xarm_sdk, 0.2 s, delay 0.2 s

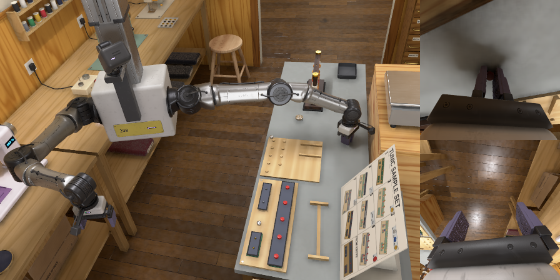R 576 -71 237, 0 0 -100, 0 -100 0, 94. L 62 915 13, 0 0 -100, 70 -72 0, 15. Base. Camera 1348 426 1243, -74 -8 -66, 1 99 -12
right.set_servo_cartesian([575.8, -71.3, 236.7, -180.0, 0.0, 0.0])
right.set_gripper_position(850)
left.set_servo_cartesian([62.3, 914.8, 13.4, 179.9, 0.0, 44.0])
left.set_gripper_position(140)
base.move(0.0, 0.0, 0.0)

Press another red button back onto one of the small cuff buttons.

right.set_servo_cartesian([575.7, -71.3, 236.7, -180.0, 0.0, 0.0])
left.set_servo_cartesian([62.5, 913.9, 22.3, 179.9, 0.0, 44.0])
left.set_gripper_position(80)
